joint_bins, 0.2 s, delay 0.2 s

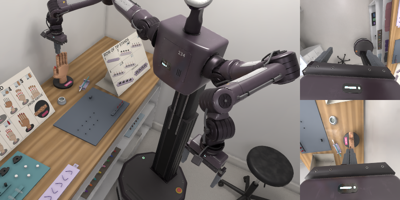R joints 3 104 -32 70 -67 23 -127, 303 -693 1106, 0 0 -100, 30 -95 0, 1. L joints -21 137 18 92 -77 43 114, 472 410 1325, 0 0 -100, 0 -100 0, 110. Torso joints 920. Base. Camera 1032 569 2064, -60 -44 -66, -69 71 15

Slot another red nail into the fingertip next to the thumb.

125 126 131 125 128 127 126 0 128 128 128 128 128 128 128 255 128 128 128 128
